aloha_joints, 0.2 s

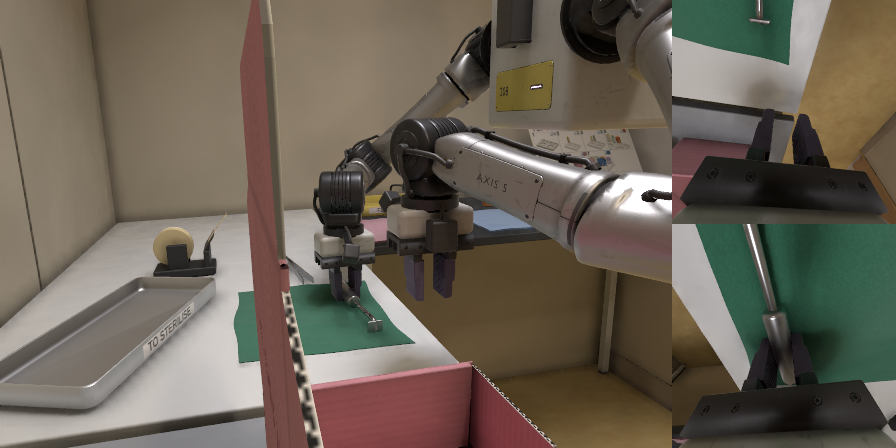R joints 48 15 -81 99 50 -92 -22, 398 18 19, 0 0 -100, 98 21 0, 21. L joints 19 53 -43 137 52 -103 -20, 311 246 102, 0 0 -100, -99 -13 0, 26. Torso joints 383. Base. Camera 464 819 313, -7 -97 -21, -100 7 -3
[0.330, 0.920, -0.749, 2.393, 0.914, -1.804, -0.350, 0.27, 0.841, 0.258, -1.420, 1.727, 0.868, -1.614, -0.380, 0.22, 0.383, 0.000, 0.000, 0.000]

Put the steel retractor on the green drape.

[0.330, 0.920, -0.749, 2.392, 0.914, -1.804, -0.351, 0.27, 0.840, 0.257, -1.421, 1.725, 0.866, -1.611, -0.381, 0.34, 0.383, 0.000, 0.000, 0.000]
